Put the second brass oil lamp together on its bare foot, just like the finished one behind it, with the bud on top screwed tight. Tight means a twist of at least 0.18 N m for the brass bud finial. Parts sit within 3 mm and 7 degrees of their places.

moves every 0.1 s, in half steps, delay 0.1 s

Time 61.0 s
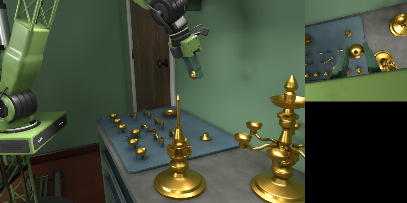C515 R535535447538591517543499410035e421413471

B500500439
B500500443
B500500454
B500500471
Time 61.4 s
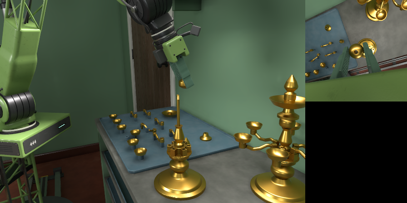C515 R521535410540591510526499403035e414413455

R500498502 B500500489
hold
hold
hold
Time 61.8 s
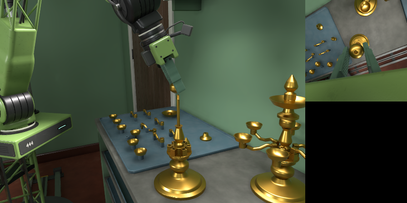C515 R516535400540591508521499402035e412413450

hold
R500502502
R501504504
R503510503
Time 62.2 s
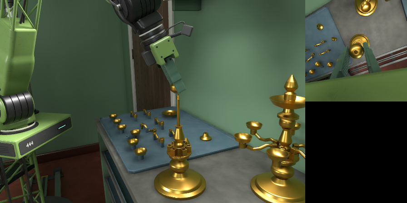C515 R516536401540591508521499402035e412413450

R501514504
R500514502
R500508500
R500504500
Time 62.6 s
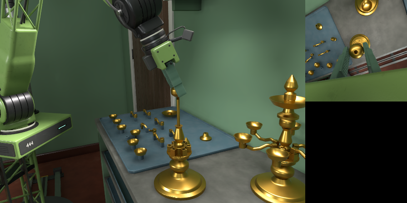C515 R517538401540591507521499402035e413414450

hold
hold
hold
R500510500
R500522500
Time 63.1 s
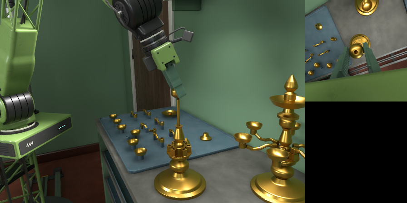C515 R517539401540591507521499402035e413414450

R500542500
R500556500
R500558500
R498552500
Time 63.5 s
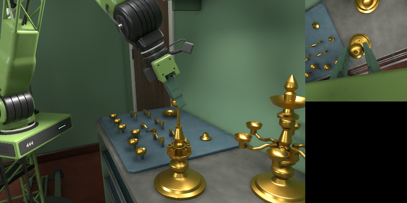C515 R517547401541591507521499402035e417417447

R498540500
R500532500
R500522500
R498514500
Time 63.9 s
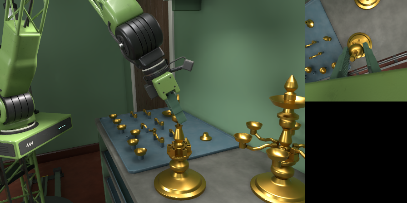C515 R517557401540591507521499402035e421420444

hold
hold
R500502500500500502515
hold
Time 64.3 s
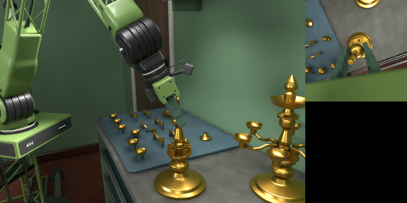C515 R517559401541591508521499402035e422421444

hold
hold
R498498500
R494488499
